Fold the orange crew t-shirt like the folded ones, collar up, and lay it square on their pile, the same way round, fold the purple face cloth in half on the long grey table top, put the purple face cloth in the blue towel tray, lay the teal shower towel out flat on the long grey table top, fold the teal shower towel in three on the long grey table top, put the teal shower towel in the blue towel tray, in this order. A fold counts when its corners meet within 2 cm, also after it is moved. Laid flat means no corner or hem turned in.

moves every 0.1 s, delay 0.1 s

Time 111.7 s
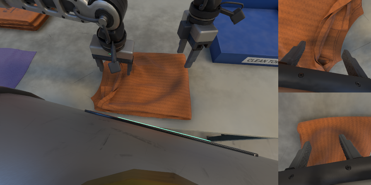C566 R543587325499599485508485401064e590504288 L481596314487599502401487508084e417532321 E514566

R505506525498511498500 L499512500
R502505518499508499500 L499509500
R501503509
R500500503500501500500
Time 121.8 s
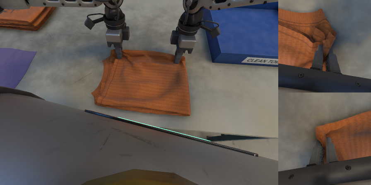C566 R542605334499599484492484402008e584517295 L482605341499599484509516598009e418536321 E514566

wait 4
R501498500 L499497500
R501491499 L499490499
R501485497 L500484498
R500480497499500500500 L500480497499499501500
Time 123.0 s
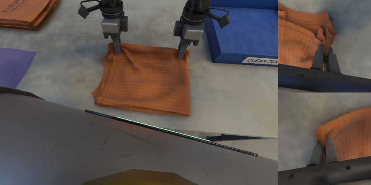C566 R542593332499599483492483402008e587509292 L482593339498599483508517598008e416530321 E514566

R500479495499500500500 L499479494
R500479495499500500500 L499478494499500500500
R499479494499500500500 L499479493
R499479493499500500500 L499480494499500500500
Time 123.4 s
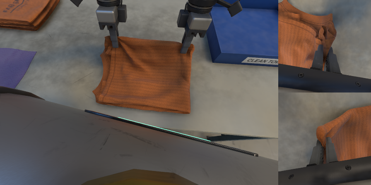C566 R542584329499598482492482402007e588504289 L481583336498598482508518598008e415527320 E514566

R500479492498500500500 L499480493
R500480493e501487493 L499480493499500501500
R500485494 L499484494
R500490495 L499489495499500500500
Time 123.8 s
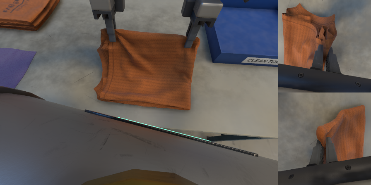C566 R541574326498598481491481402007e589499286 L481574333498598481508519598008e414523319 E514566

R500495498
L500499499
R500500500
hold
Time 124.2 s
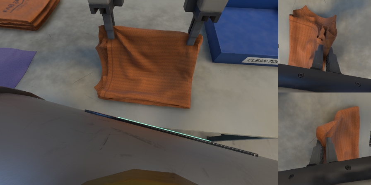C566 R541572325498598480492480402007e590498286 L481572332498598481507520598008e414523319 E514566

hold
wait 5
R500492500 L500492499
R500484499501500500500 L500484497501501500500
R500477498502500500500 L499477496502501500500e499488498
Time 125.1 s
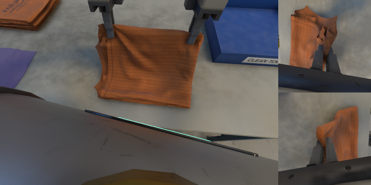C566 R541569325498598481492481402007e590496284 L481569331498598481508519598008e414522319 E514566

R500473498502500500500 L499474497502500500500e498485497
R500472498502500499500 L499473498502500500500
R500473498502500499500 L500473498502500500500
R499474498502500500500 L500474499502500500500
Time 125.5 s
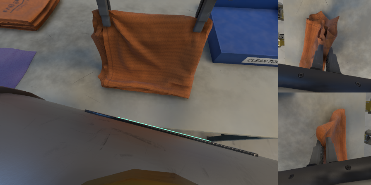C566 R541557324499599485491485402007e591491281 L481557330498599485508515598008e414516318 E514566

R500475498503500500500 L500475499503501500500
R500476498503500500500 L500476500503501500500
R500477499503500500500e498488491 L500477501503501500500e501484496
R502478500504501499500 L501478502504502499500e501480494
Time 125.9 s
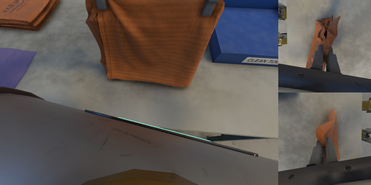C566 R541546324499599489491489401007e591486277 L481546330499599489509511599008e414510317 E514566

R503479499505503498500 L504478502505503499500e503483496
R507479499506505499500 L508479504507504499500e506486498
R511480499507505499500 L512480506508505499500e509483498
R515481499508505498500 L517481507508505498500e512480498
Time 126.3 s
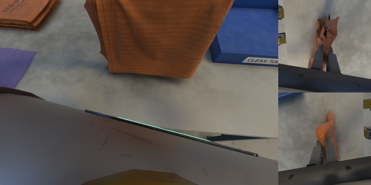C566 R544537323500600499485499401007e593481270 L484537332500600499515501599008e417502315 E514566

R518481499508505498500 L520481508508505498500e515482499
R521482499507505499500 L523483510508505499500
R522484499507505499500 L524484510507505499500
R518488499506504499500 L520487508506504499500
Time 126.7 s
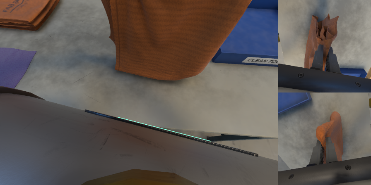C566 R553529323503599510478511403007e598478262 L494529336502599510522490597008e425496316 E514566

R511491499504503499500 L513491506505503499500
R505496500 L506496504
hold
R500500500 L500500500
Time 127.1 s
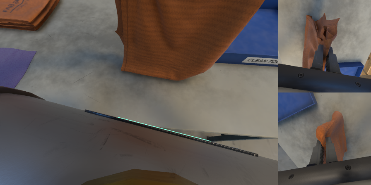C566 R556527322504599514476514404007e600478260 L497527338503599514525486596008e428494316 E514566

hold
hold
hold
B497500506
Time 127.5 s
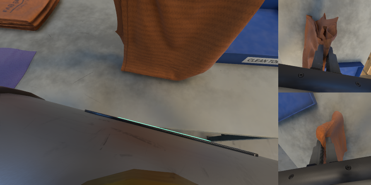C566 R556527322504599514476514404007e600478260 L497527338503599514525486596008e428494316 E514566

B492500518
B485500533
L498499499 B479499547
R499499500 B474498558
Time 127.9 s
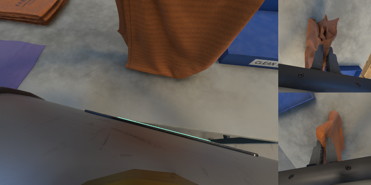C566 R556527322504599513476514404007e600478259 L497527338503599514525486596008e428494316 E514566

R499499500501500500500 B470498565
B468498568
L499500499 B468498569
B470498567
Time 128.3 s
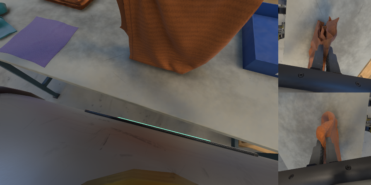C566 R556527323504599514475515404007e600478260 L497527338503599514525486596008e428494316 E514566

B473499561
B477499551
B482499539
B489499526
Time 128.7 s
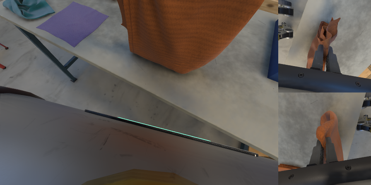C566 R556527323504599514475515404007e600478260 L497527338504599514525485596008e428494317 E514566

R502501500 L502500501 B496500511
L502500501 B500500505
B501500509
R500499500 B500500518
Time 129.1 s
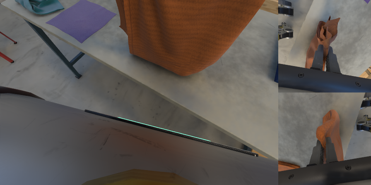C566 R556527322503599514475515404007e600478259 L497527337503599514525486596008e428494316 E514566

B499500527
B500500535
R499500500 L499500500 B500500542
L499500501 B500500548
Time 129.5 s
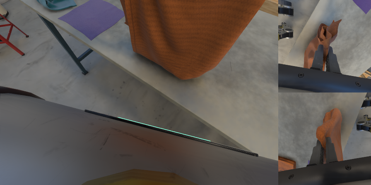C566 R556527323503599514475515404007e600478259 L497527337503599514525486596008e428494316 E514566

B500500555
B500500561
B500500566
B500500570
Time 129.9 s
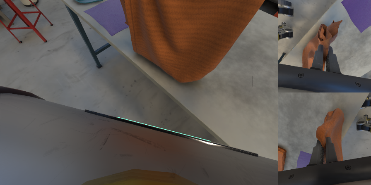C566 R556527323503599514475515404007e600478260 L497527338503599514525486596008e428494316 E514566

B500500573
L499500500500499500500 B500500576
B500500579
R499500500 B500500580
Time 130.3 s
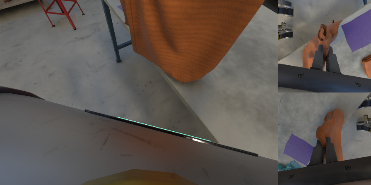C566 R556527323504599514475515404007e600478260 L497527338503599514525486596008e428494316 E514566

B500500580
L500499499 B500500580
B500500580
B500500578
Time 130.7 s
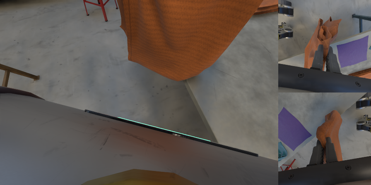C566 R555527323504599514475515404007e600478260 L497527337503599514525486596008e428494316 E514566

B500500575
B500500571
B500500566
B500500562
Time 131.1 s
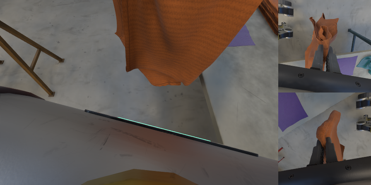C566 R555527323504599514475515404007e600478260 L497527337503599514525485596008e428494316 E514566

B500500557
B500500550
R501499500 B500500543
L501500500 B500500537
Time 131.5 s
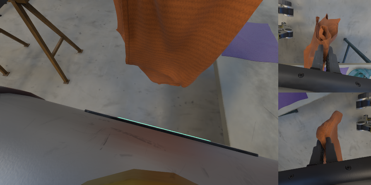C566 R556527323504599514475515404007e600478260 L497527337503599514525485596008e428494316 E514566

R501500499 B500500530
L501500500500500500500 B500500522
B500500513
R501500500 B500500505
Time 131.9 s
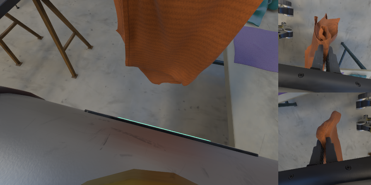C566 R556527322504599514475515404007e600478259 L497527338504599514525485596008e428494316 E514566

B503500501
B509500500
B517500500
B524500500
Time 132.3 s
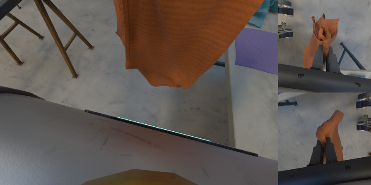C566 R556527323504599514475515404007e600478260 L497527338504599514525485596008e428494317 E514566

B530500500
B536500499
B542500499
B547500500
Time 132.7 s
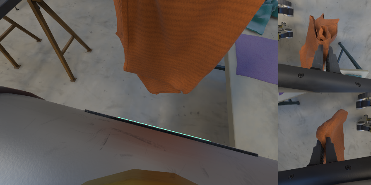C566 R556527323504599514475515404007e600478260 L497527338504599514525485596008e428494317 E514566

B552500500
B557500500
B561500500
B564500499
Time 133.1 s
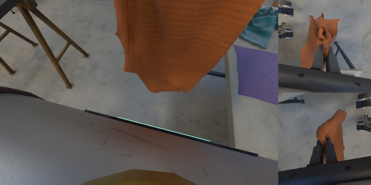C566 R556527322503599514475515404007e600478259 L497527337504599514525485596008e428494316 E514566

B567500499
B569500499
B570500500
B570500500
